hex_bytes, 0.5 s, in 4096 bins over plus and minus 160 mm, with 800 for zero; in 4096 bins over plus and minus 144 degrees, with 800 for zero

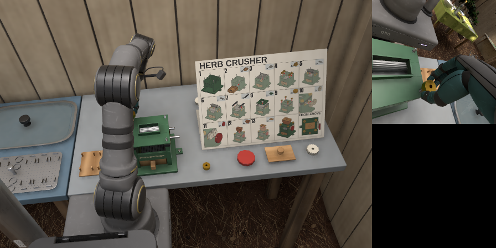R -214 797 756, 2 100 -2, -65 0 -76, 17, tips 13 22 104, 18 53 105, 3 51 106. Base. Camera 956, -4 75 66, 100 5 0

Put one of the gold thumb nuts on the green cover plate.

7FE8078B3800800800F85800800800800800800800800800800800800
